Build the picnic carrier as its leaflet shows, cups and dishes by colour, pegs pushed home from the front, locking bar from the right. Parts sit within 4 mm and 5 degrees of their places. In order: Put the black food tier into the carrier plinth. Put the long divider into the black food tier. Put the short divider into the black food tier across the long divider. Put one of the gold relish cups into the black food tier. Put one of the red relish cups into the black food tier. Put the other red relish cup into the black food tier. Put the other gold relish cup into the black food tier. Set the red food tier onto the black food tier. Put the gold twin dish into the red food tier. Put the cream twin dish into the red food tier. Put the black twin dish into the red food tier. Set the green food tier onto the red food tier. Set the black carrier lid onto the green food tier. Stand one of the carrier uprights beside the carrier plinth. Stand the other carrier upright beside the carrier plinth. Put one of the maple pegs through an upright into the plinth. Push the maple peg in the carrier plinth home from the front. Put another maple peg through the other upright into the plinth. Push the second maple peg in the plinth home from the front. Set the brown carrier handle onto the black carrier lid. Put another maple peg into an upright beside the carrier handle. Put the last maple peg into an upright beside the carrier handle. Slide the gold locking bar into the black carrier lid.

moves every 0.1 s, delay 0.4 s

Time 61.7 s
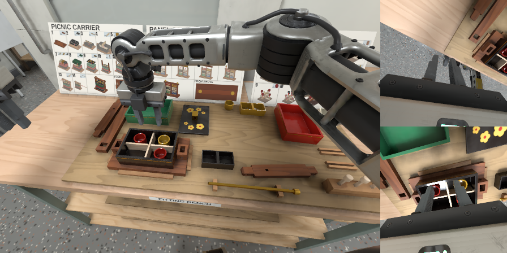C546 R475584338500600500600500490044e543521314 L403563313500600500598500518024e377519247 E490546

R552507533
R551507533
R551507533
R552506533500501500500
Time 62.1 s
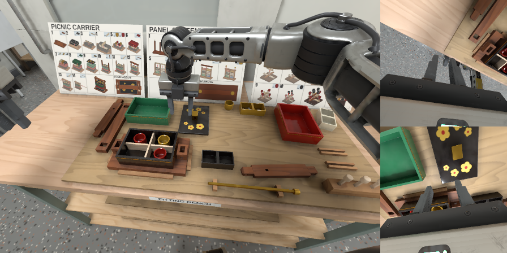C546 R498586352500600500600500490049e559523315 L403563313500600500598500518024e377519247 E490546

R549506531
R544506529
R534504523
R522503515
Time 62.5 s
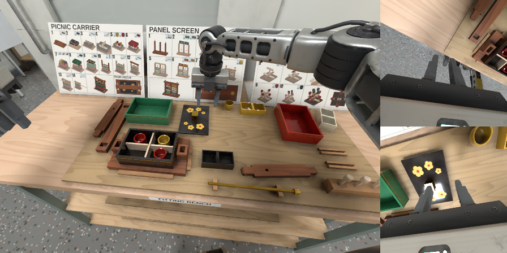C546 R524590368500600500599500490049e571527314 L403563313500600500598500518024e377519247 E490546

R511502508
R504500503
hold
hold
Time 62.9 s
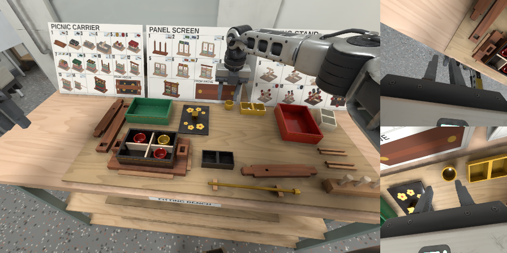C546 R541592379499600500599500489049e570529314 L403563313500600500598500518024e377519247 E490546

hold
R500506500
R500512500
R500520500
R500523500
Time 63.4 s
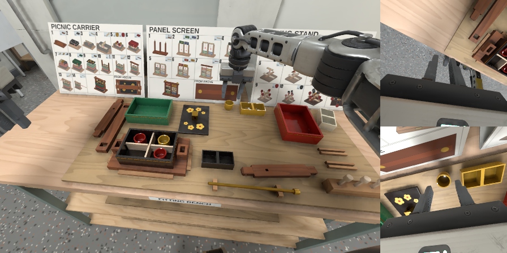C546 R543592381500600500599500489049e570529314 L403563313500600500598500518024e377519247 E490546

R500519500
R500512500
R499506500
R500503500500500500484
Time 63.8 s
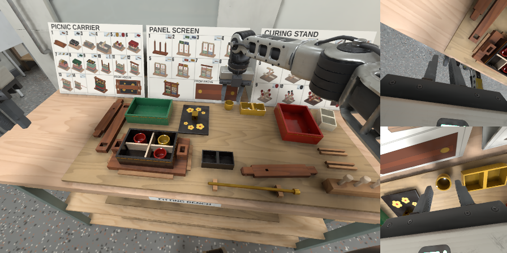C546 R543599381500600500599500489049e569533314 L403563313500600500598500518024e377519247 E490546

hold
R500500500
hold
R500499500
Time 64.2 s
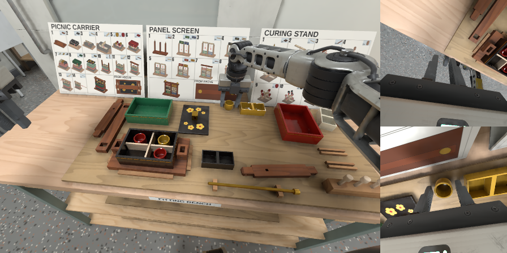C546 R543603381500600500599500489049e568535314 L403563313500600500598500518024e377519247 E490546

R500493500
R498486499
R489478491
R477474482e512480499 Le500501500
R465475472
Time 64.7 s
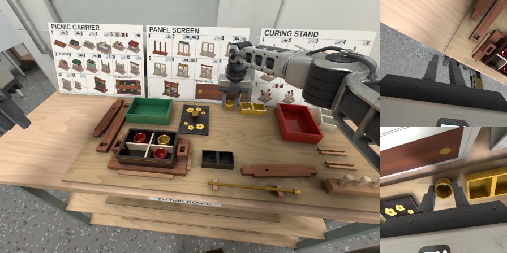C546 R543603381500600500599500489036e568534314 L403563313500600500598500518024e377519247 E490546

R456480466499500500500
R453484463
R452487462
R452491461
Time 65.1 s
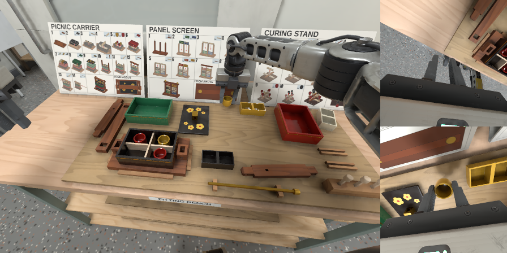C546 R536593375500600501599500489036e573527314 L403563313500600500598500517024e377520247 E490546

R451495461
R451498462
R451500462
R451500461e467496502
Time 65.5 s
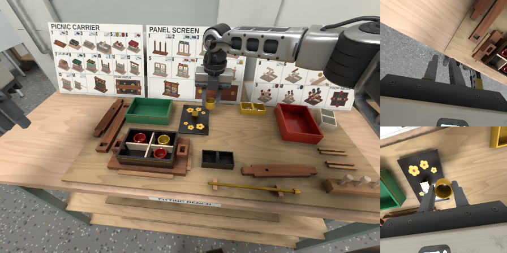C546 R518587361500600500599500489036e571523314 L403563313500600500598500518024e377519247 E490546

R451500461
R451500461
R451500462
R455500466
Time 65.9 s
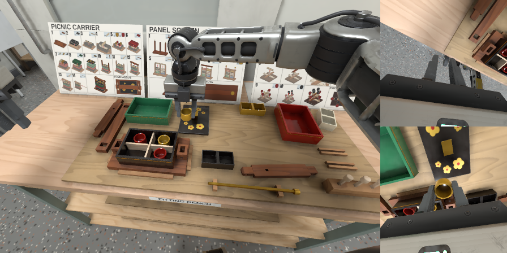C546 R494586342500600500599500489036e558521315 L403563313500600500598500518024e377520247 E490546

R462500470
R473500478
R483500487
R493500495
